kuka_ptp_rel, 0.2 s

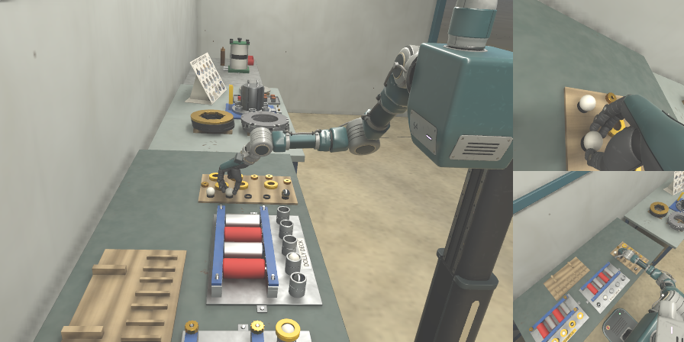R joints 4 41 -6 86 17 -58 42, 512 -434 36, -1 0 -100, 84 -54 -1, 22, tips 15 28 124, 24 65 125, 6 65 125, -9 40 58, -21 39 53. Torso joints 872. Base. Camera 495 815 693, -5 -91 -42, -100 3 5

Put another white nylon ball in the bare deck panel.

PTP_REL {A1 -0.07, A2 0.23, A3 0.16, A4 0.39, A5 0.23, A6 -0.33, A7 -0.03}
GRIP(7.1)
SET_little({little_x -0.4, little_y 1.1, little_z -1.2})
